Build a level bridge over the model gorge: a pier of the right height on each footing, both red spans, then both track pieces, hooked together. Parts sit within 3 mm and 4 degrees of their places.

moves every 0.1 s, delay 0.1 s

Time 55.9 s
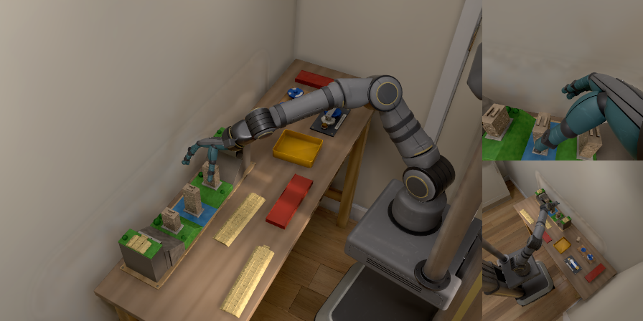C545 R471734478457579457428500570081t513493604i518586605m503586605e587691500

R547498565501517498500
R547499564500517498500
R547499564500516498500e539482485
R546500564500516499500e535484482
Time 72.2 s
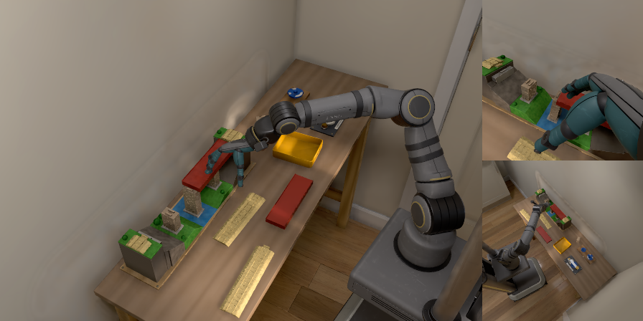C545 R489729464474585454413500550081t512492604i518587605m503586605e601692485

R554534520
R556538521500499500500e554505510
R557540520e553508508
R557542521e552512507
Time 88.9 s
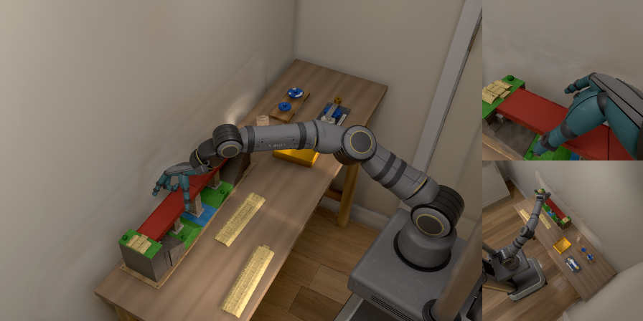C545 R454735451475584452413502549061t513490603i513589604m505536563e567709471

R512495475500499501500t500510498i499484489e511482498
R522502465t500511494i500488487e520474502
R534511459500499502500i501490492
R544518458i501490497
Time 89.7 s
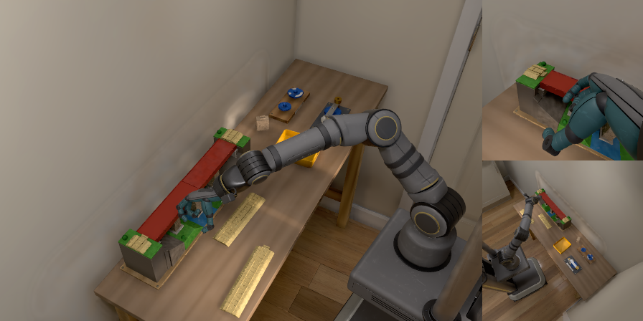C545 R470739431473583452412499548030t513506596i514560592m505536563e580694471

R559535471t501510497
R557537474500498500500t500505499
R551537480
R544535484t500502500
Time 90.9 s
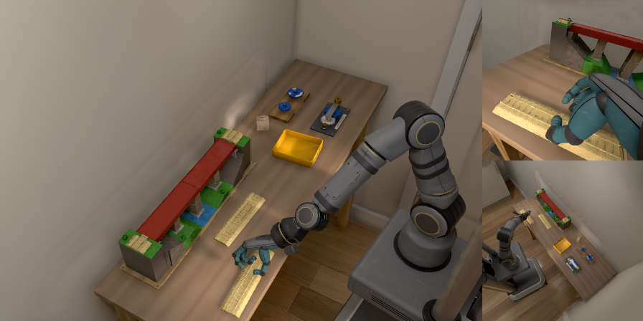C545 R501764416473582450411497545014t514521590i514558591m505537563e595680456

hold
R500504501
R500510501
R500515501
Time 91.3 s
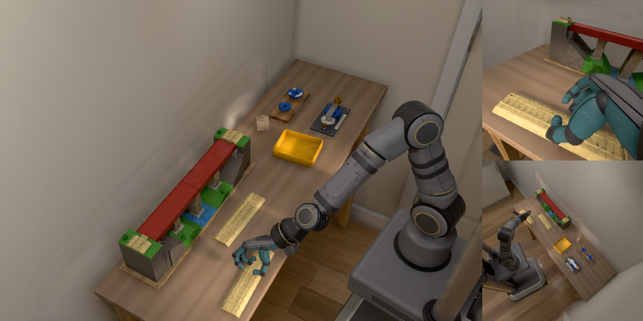C545 R501764416473582450411497545014t514521590i514558591m505536563e595680456

R500518501
R500516501
R500513501
hold
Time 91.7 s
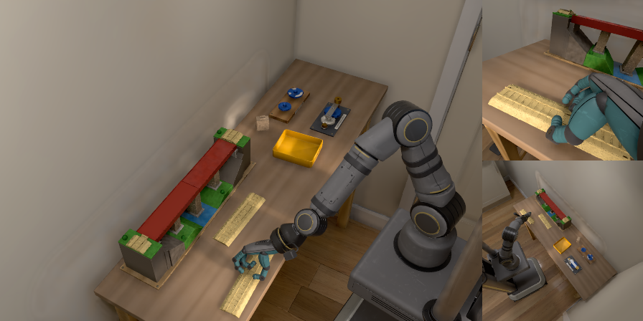C545 R501770416473582450411498545014t514521590i514558591m505536563e591683460

R500504500
hold
hold
hold
hold
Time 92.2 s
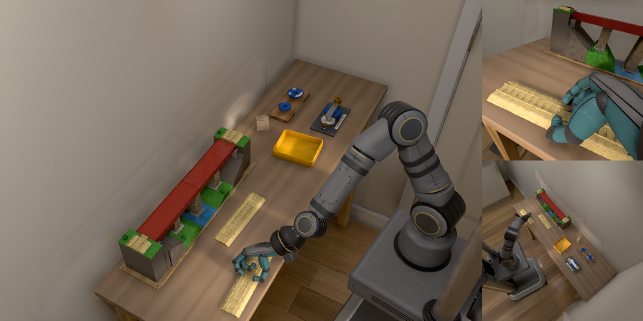C545 R501771416473582450411498545014t514521590i514558591m505536563e589684462

hold
Rt501505500i501495500
hold
Ri500495500
Rt500502500i500495500
Rt500498500i500499500
Rt499499499i500498499m500500498
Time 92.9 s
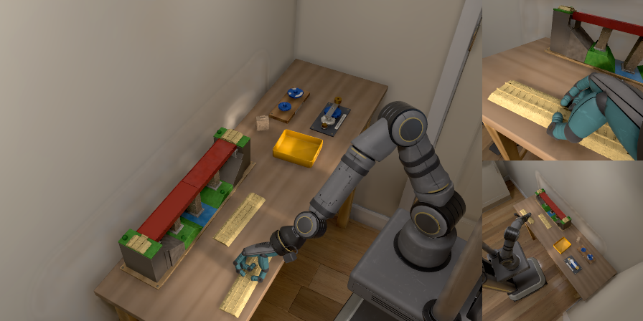C545 R501771416473582450411498545007t515525591i515553592m505536563e589684462

Rm500500497
Rt500502499i500497499
Rm500500497
hold
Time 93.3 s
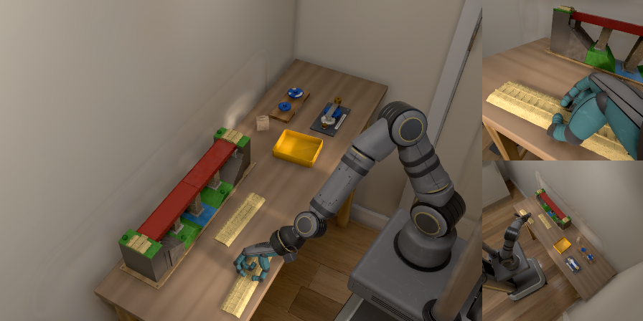C545 R501771416473582450411498545008t514524590i515552592m505537560e589684462

Rm500500498
hold
hold
R500497501
R500493501
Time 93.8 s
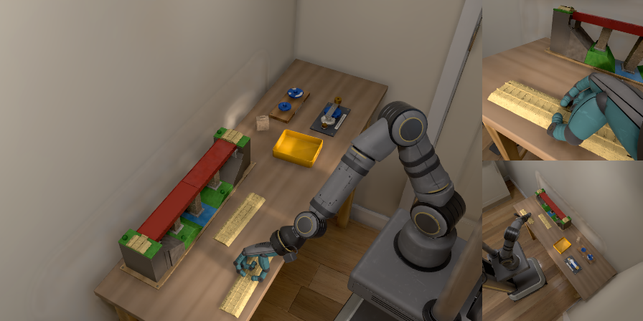C545 R501771416473582450411498545008t515524591i515552592m505537558e589684462

R500486501
R500480501
R500479501
R500481501
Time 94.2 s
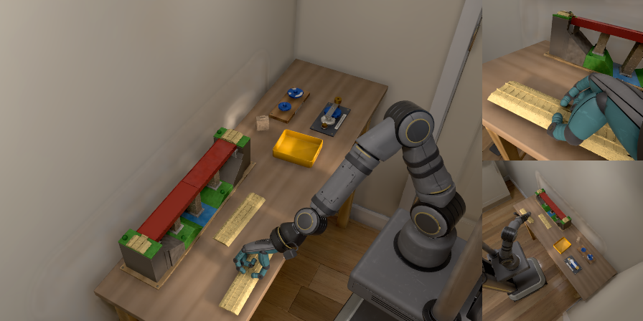C545 R501767416473582450411498545007t515524591i515552592m505537558e591682459

R500487501
hold
hold
hold
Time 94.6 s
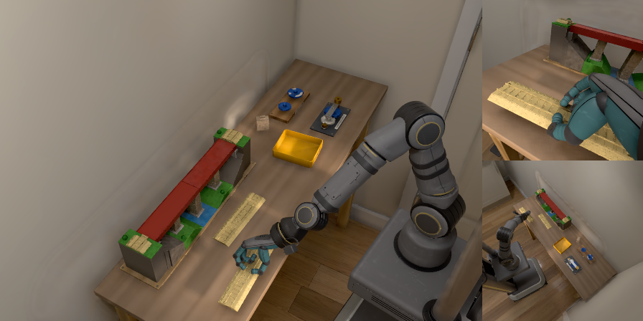C545 R501763416473582450411497545007t515524591i515552592m505537558e595680455

hold
R501495508501501500500
R502491514
R502488517
R502488515501500499500
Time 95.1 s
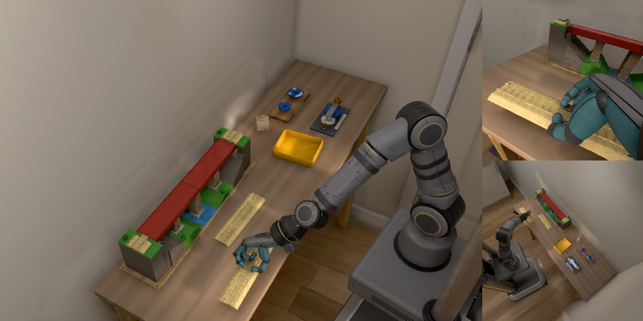C545 R501762418472583451411497546007t515524591i515552592m505537558e597679454

R502490514
R502489512
R501490512e511496486
R501491511501500500500e510497482
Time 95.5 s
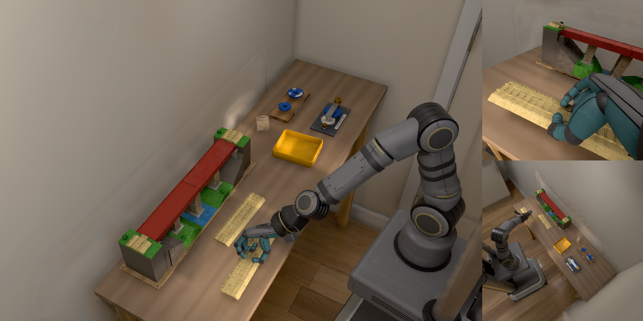C545 R502759422473583452411498546007t515524590i515552592m505537558e601677450

R501489511e511497481
R502487511e511497485
R502486512e511498491
R494479519e507499496
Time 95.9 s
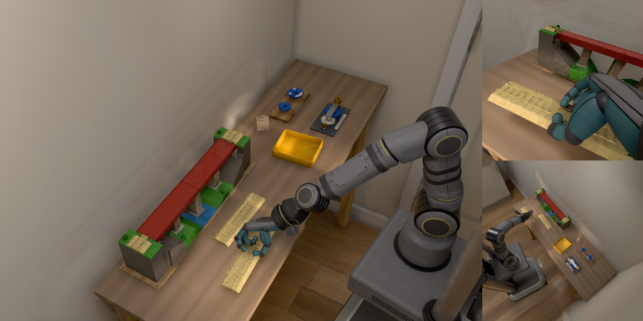C545 R502756425473584452411497545007t515524590i515552592m505537558e604676445

R481468528501501499500
R466460535502502499500
R454458538503502498500
R445462536503502498500
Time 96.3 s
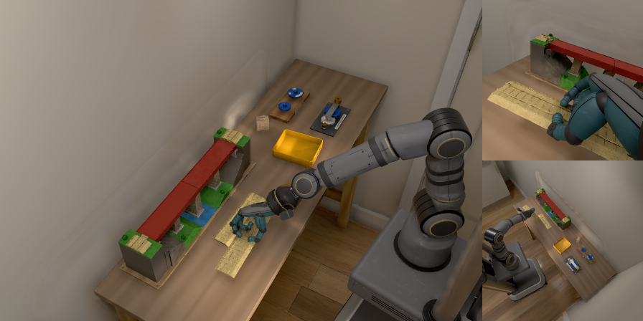C545 R498748431473584453411497546007t515524590i515552592m505537558e605676444

R439466532503502499500
R434472529503502499500
R430478526
R428485522502501500500
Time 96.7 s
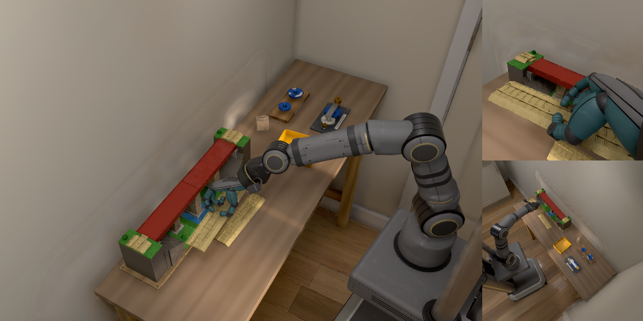C545 R480737442474586456412498547007t515524590i515552592m505537558e592680444

R429493518502501500500
R440502513502501500500
R455509509
R472510505
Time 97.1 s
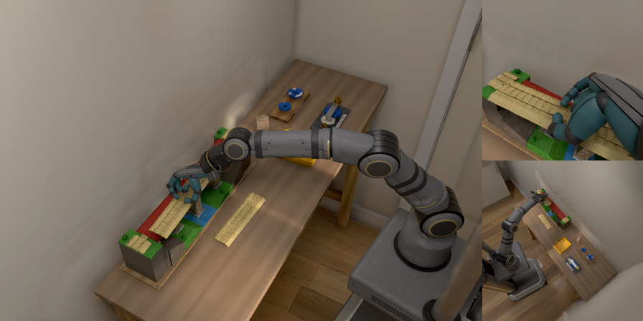C545 R458734448475587458412498548007t515524590i515552592m505537558e572694446

hold
hold
R498500501
hold
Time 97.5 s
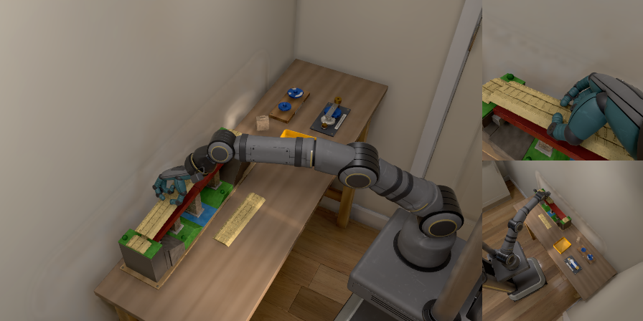C545 R451736449475588459413498548007t515524590i515552592m505537558e565703447

hold
R500503501
R500506501499499501500
R500508501
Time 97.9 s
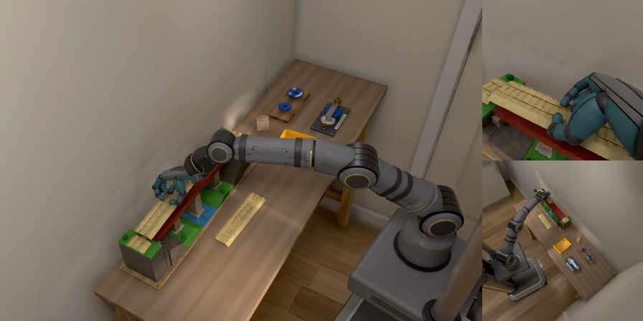C545 R451737449475587459413497548007t515524590i515552592m505537558e565703447

R500507501
R501504500
R501503499
hold
